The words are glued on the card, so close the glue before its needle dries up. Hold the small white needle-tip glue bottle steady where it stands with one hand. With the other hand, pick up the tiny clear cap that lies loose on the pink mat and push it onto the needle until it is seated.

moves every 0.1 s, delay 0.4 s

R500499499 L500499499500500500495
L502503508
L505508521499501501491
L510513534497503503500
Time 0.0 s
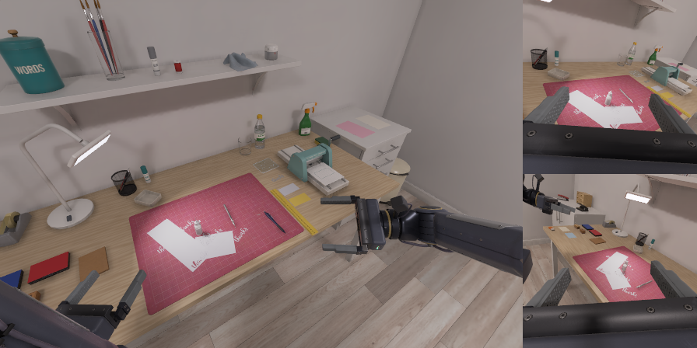C537 R539608342403518518512470595110e595549270 L420621317510512599599485492110e427538269

L514515542496504505495
L519516545494506506500
L521515544492507508495
L524514544490509510500
L526514542488510511496
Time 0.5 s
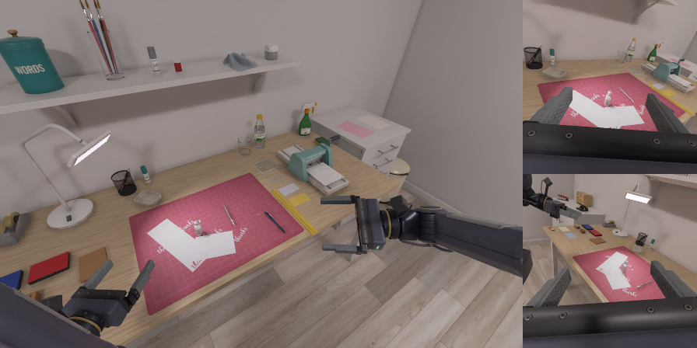C537 R539608342403518518512470595110e595549270 L423625328512515598599488490096e425539269

L528514542487511512500
L529513540487511513495
L530513540487512514500
L532513540486513514495
L532513538485514514500
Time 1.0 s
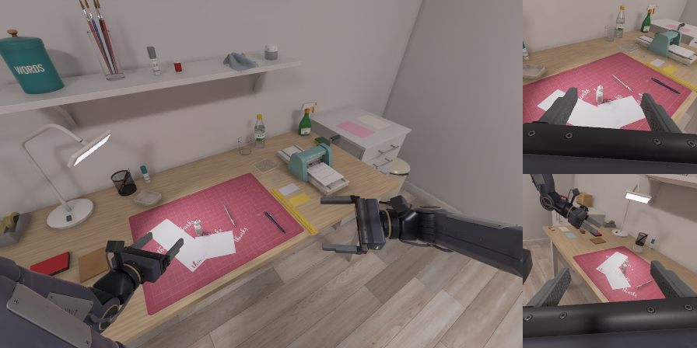C537 R538608342403518518512470595110e595549270 L435633351523534591597500476087e424540272

L532512536486513514496
L532513536486513515500
L533514535485514515495
L531513533485513515500e488531549
L532514533485513515495e500533554
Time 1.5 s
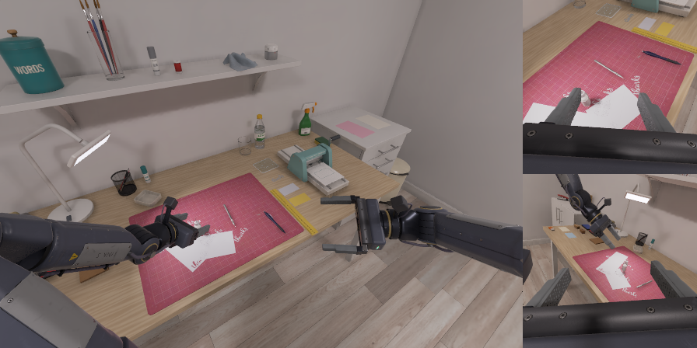C537 R538608342403518518512470595110e595549269 L453641374530563571585515450073e419544284

L533515531486513514500e513533556
L533516531486513514496
L533516530486513514500
L532517529486513514495
L531519529487512514500
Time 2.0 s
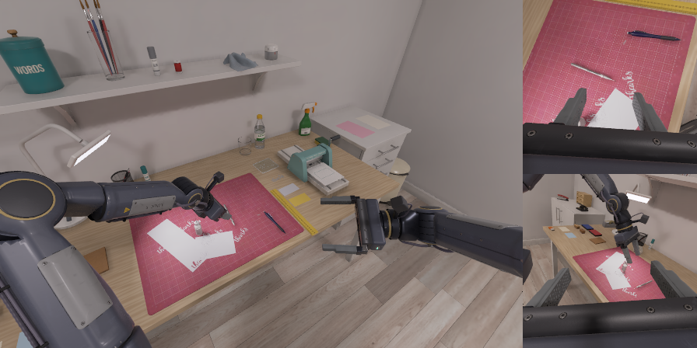C537 R538608342403518518512470595110e595549269 L469648390525584547568519429063e415557304

L532521528488511513495
L531523526489510511500
L527524524491508510500
L523526521493507508496
L520530517496504505500
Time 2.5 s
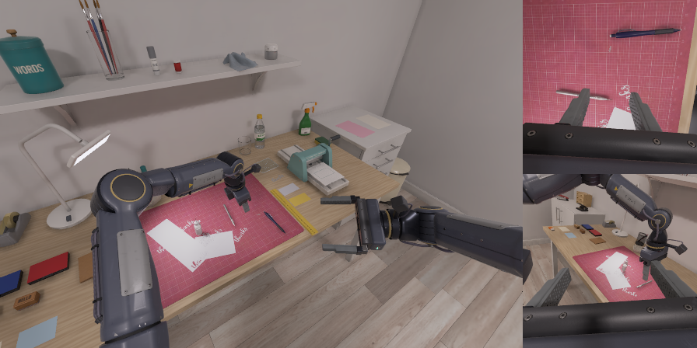C537 R538608341403518518512470595110e595549269 L486658406511598519545513411049e432577332

L514532514499502503495
L507526509
L503518504501500500500
L500508501
L499502499
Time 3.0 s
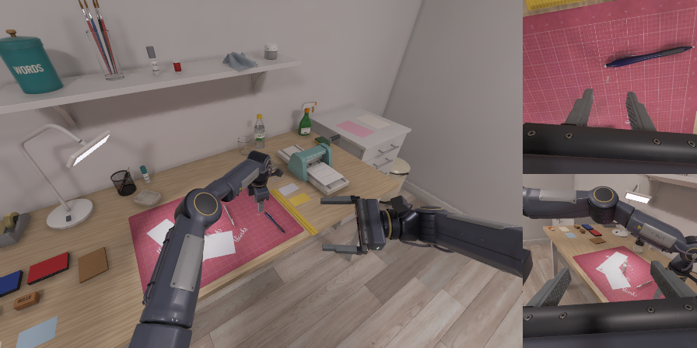C537 R538608341403518518512470595110e595549269 L499673417499600504532505405040e462601344

hold
hold
hold
hold
L499498498
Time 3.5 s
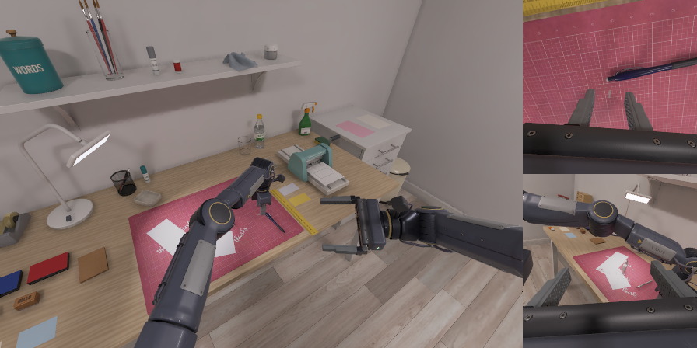C537 R538608341403518518512470595110e595549269 L501679419498600505531505405040e469610345

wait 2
L499499498
hold
L499499498500500500474
L500503499
L500509499
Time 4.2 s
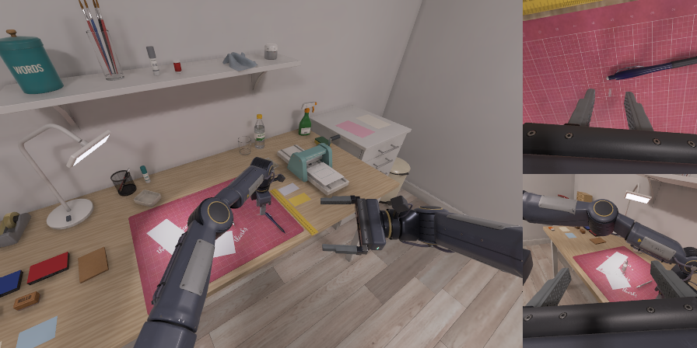C537 R538608341403518518512470595110e595549269 L501679418498600505531505405040e469609345

L500513498500501500500
L500512498
L500509499
L500506499500501500500
L500504498
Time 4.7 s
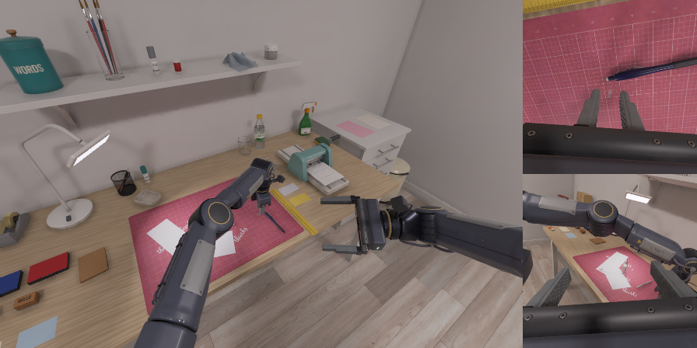C537 R538608341403518518512470595110e595549269 L501682418498600505531505405014e469611345

hold
L499499499
hold
hold
L499501499
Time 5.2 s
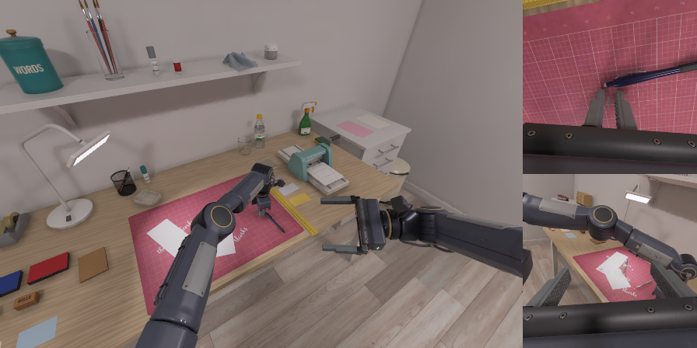C537 R538608341403518518512470595110e595549269 L501686418498600505530505405014e470614345

L499503499500500500486
L499503499
hold
hold
hold
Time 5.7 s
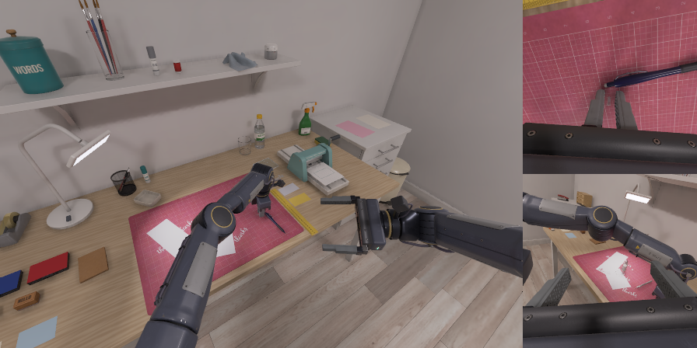C537 R538608341403518518512470595110e595549269 L501686419498600505530505405014e470615345

L499500498
hold
hold
R487507505500500500496 L497490497501500498500
R474515511500501500492 L494480496502500496500
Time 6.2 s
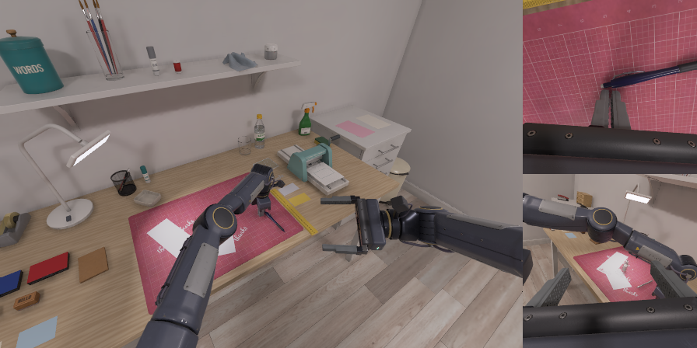C537 R538608341403518518512470595110e595549269 L501687419498600505530505405003e471615345

R463520515 L489473495504499491500
R461521516499502499491 L485472491505499487500
R459522518498503499500 L479472488506499483500
R458524519498504499496 L476474486507498480500e430471482
R458525519497505498500 L475478485508498478500e431480477
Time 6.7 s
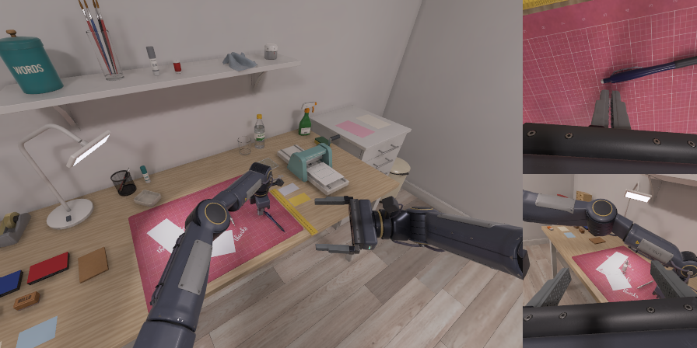C537 R533611344403518518512470595107e594551273 L500683418500600506530506405003e465610345

R457526519496506498496 L474479485509498477500
R457525519496507498500 L473481484509499477500
R458526520495507498496 L473483484509499478500
R458526520495508498500 L472485484509498478500
R459526520494509498496 L473487485508498478500
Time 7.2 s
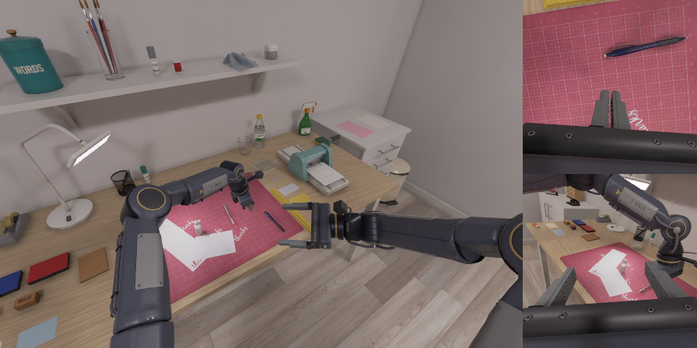C537 R513624354405520522516473595094e590558287 L490670412529594518535507406003e431593338

R460526520493510497500 L473488484508499478500e451545463
R460527520493511497496 L472489484509499478500e456557460
R459527520493512497500e483514514 L470490483509498477500e462568455
R460528520492513496496e463520519 L470490483509498477500e473573455
R460528521492513497500e455517516 L469492483509499478500e484573456
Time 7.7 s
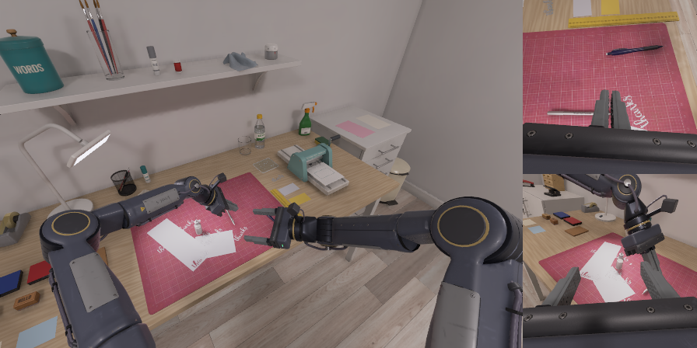C537 R490637364409526532528481594082e580567302 L475662405562571533541507409003e400599321

R461528520492512497496e449516513 L469493483509499478500e497573459
R462530520492512497500e446518509 L468495482509498478500e506571461
R463529521493512497496e444519505 L469497481508498479500e514566465
R466530520494510497500 L471500483507499483500e516552473
R471527518496507498496 L476503486505500488500
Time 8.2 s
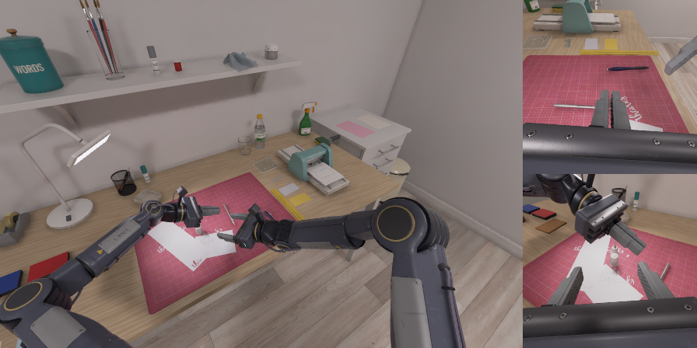C537 R469652375418537545545492589074e563578312 L460657397582537544546504411003e383631298

R479523515 L485505490503500494500
R486516511500502500500 L493507494
R494507507 L499505498500500500500
R498502502
L501500499
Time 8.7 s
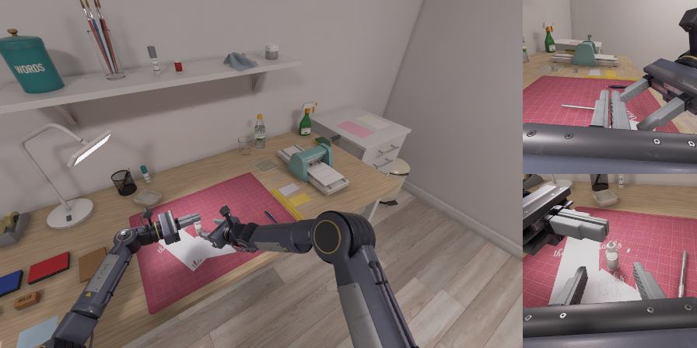C537 R449670386429547553560500580062e537593317 L443657388587501549549500413003e389661281

hold
hold
hold
hold
R501497498 L502498499
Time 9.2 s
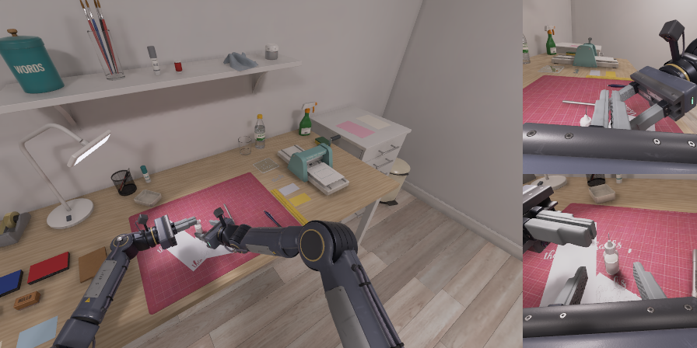C537 R447673389430547554561500579062e535596317 L442659387587500549549500413003e389662280

hold
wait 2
R494505504500500500490
R487510510500500500480 L501499499
R482514513
R482513513500500500471
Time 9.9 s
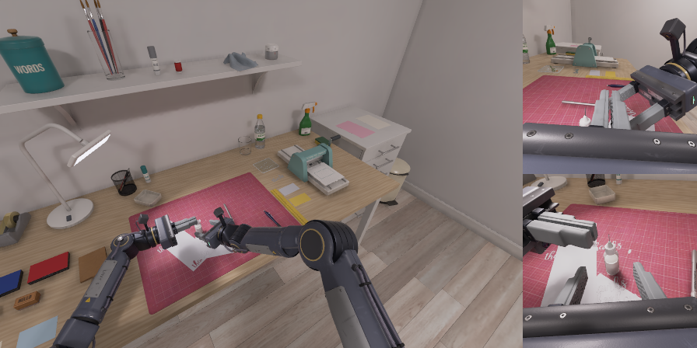C537 R447672388430547554561500579062e535596317 L443659387587500549549500413003e389662280

R486511512
R492509510
R496504505
L500499499
hold
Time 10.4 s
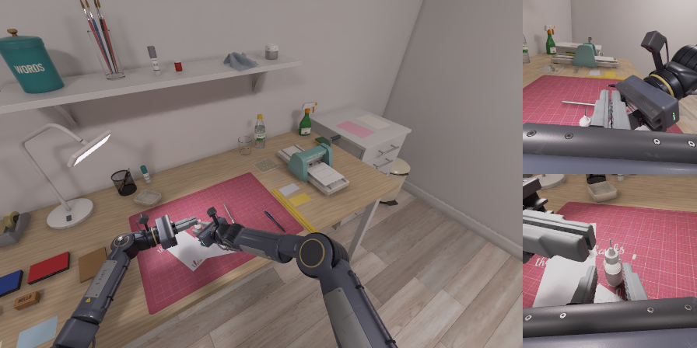C537 R439678394430547553561500579033e536612320 L443659387587500549549500413003e389662280

R501499498500500500490
hold
L501499499
hold
hold
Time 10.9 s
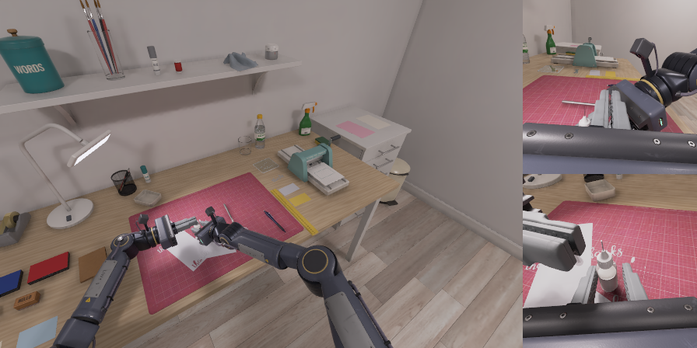C537 R437680396430547554561500579033e537626320 L443659387587500549549500413003e389662280

hold
hold
hold
R501498497
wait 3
L497499506
L493499512
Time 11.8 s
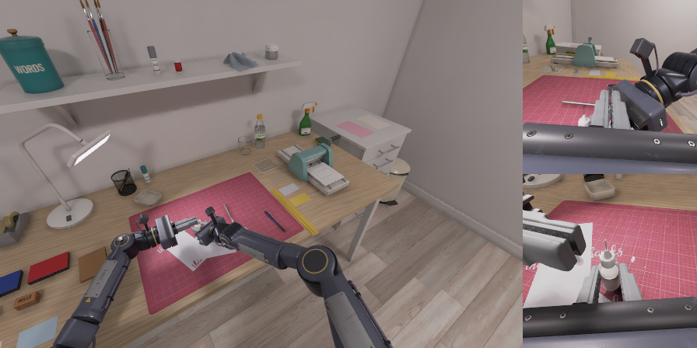C537 R437680396430547553561500579025e537625320 L443659387587500549549500413003e389662280

R500499499 L493499515
L494499513
L496500510
L498500507
L500500503
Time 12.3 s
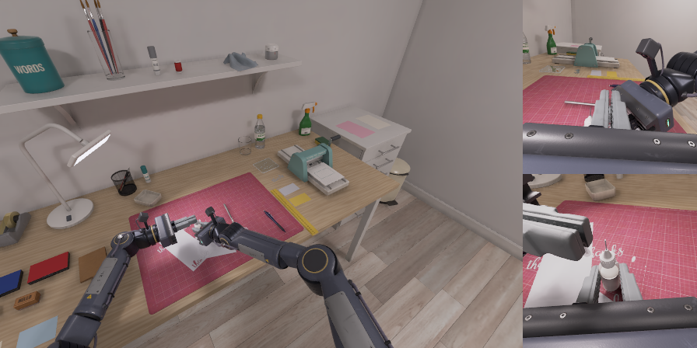C537 R437680396430547553561500579025e537625320 L441659390587500549549500413003e389661283

hold
hold
L500501499
L500502500
R501499498
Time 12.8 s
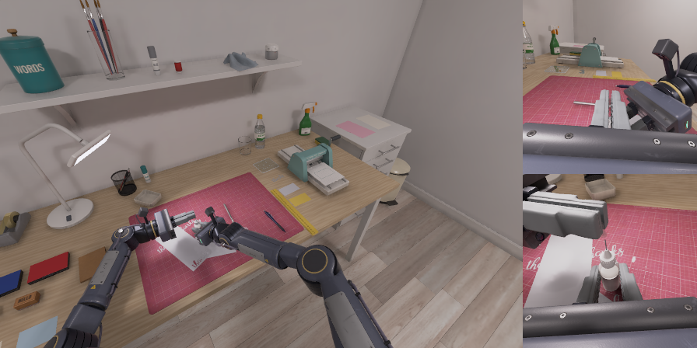C537 R437680396430547553561500579025e537625319 L439659395587500549549500413003e391660288

L501500499
hold
hold
L501501499
L501503499
L501503499
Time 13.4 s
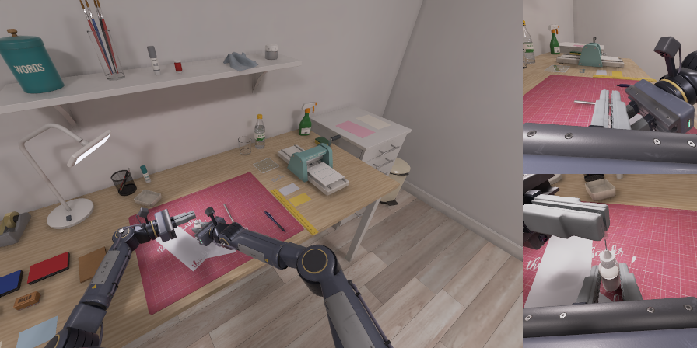C537 R437680396430547553561500579025e537625320 L439660396587500549549500413003e391660288

hold
hold
hold
L500501498
L500503498
